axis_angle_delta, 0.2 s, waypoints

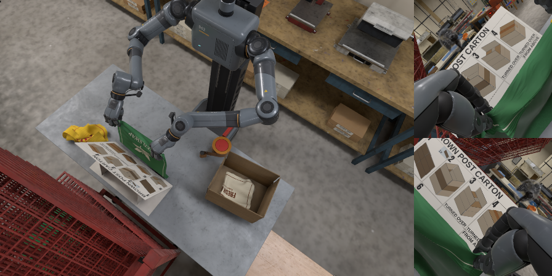R 662 -176 219, 18 1 -98, 96 23 17, 0, tips 16 36 124, 24 49 124, 6 49 125, -13 48 121. L 662 80 217, 18 0 -98, -91 39 -16, 0, tips 17 -39 124, 24 -54 125, 6 -52 126, -13 -48 121. Base. Camera 907 447 1299, -37 -19 -91, -58 81 7

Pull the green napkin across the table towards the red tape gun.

right position: -1.7 0.1 -1.6; rotation: -0.20 0.98 -0.01 0.8; thumb: 0.4 2.9 -1.2; index: -0.1 -1.6 -0.8; middle: 0.0 -0.9 -0.5; ring: 0.0 0.0 0.0
left position: -1.7 0.1 -1.7; rotation: 0.09 1.00 0.04 1.0; gripper: 0.0; thumb: 0.4 -2.8 -1.2; index: -0.1 1.7 -0.8; middle: 0.0 1.0 -0.5; ring: 0.0 0.0 0.0
base: 0.0 0.0 0.0
